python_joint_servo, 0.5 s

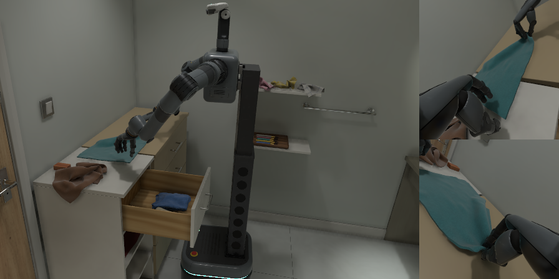R joints 51 53 -99 111 -5 -54 103, 497 -68 989, 13 4 -99, 96 22 14, 2, tips 16 32 125, 24 50 125, 6 51 126, -13 48 121. L joints 44 87 -92 108 -9 -1 83, 489 284 1015, 6 -4 -100, -80 59 -7, 46, tips 17 -15 124, 26 -78 125, 6 -78 124, -15 -79 121. Torso joints 885. Base. Camera -31 1776 1735, 6 -92 -38, -99 -9 5
right.servo_j([0.887, 0.931, -1.722, 1.941, -0.094, -0.938, 1.792])
right.gripper.move(0.002)
right.move_thumb(0.016, 0.032, 0.125)
right.move_index(0.024, 0.050, 0.125)
right.move_middle(0.006, 0.051, 0.126)
right.move_ring(-0.013, 0.048, 0.121)
left.servo_j([0.763, 1.525, -1.608, 1.876, -0.154, -0.019, 1.445])
left.gripper.move(0.046)
left.move_thumb(0.017, -0.015, 0.124)
left.move_index(0.026, -0.078, 0.125)
left.move_middle(0.006, -0.078, 0.124)
left.move_ring(-0.015, -0.079, 0.121)
torso.move(0.885)
base.move(0.000, 0.000, 0.000)

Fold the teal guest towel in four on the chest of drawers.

right.servo_j([0.887, 0.931, -1.722, 1.942, -0.095, -0.939, 1.792])
right.gripper.move(0.000)
right.move_thumb(0.019, 0.059, 0.116)
right.move_index(0.023, 0.037, 0.119)
right.move_middle(0.006, 0.042, 0.121)
left.servo_j([0.659, 1.370, -1.529, 1.786, -0.169, -0.098, 1.432])
left.gripper.move(0.047)
left.move_middle(0.006, -0.079, 0.124)
left.move_ring(-0.016, -0.080, 0.121)
